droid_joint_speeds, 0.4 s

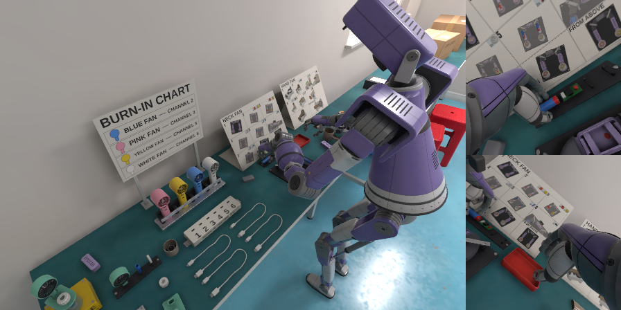R joints 31 61 -61 130 -21 -56 79, 400 -178 111, 39 2 -92, 91 15 38, 42, tips 15 18 125, 24 75 125, 6 75 125, -10 40 67. L joints 38 20 -43 94 4 -68 45, 495 86 24, 0 0 -100, -100 0 0, 28, tips 15 -25 125, 24 -68 126, 6 -69 125, -10 -40 66. Torso joints 497. Base. Camera -98 878 899, 56 -51 -65, -70 -71 -5

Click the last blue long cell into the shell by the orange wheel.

[0.00, 0.00, 0.00, 0.00, 0.00, 0.00, 0.00, 0.56, 0.000, 0.000, 0.000, 0.000, 0.000, 0.000, 0.000, 0.000, 0.000, 0.000, 0.000, 0.000, 0.00, 0.00, 0.00, 0.00, 0.00, 0.00, 0.00, 0.86, -0.001, -0.018, 0.001, 0.000, 0.022, 0.000, 0.000, 0.018, 0.001, 0.000, 0.000, 0.000, 0.000, 0.000, 0.000, 0.000]
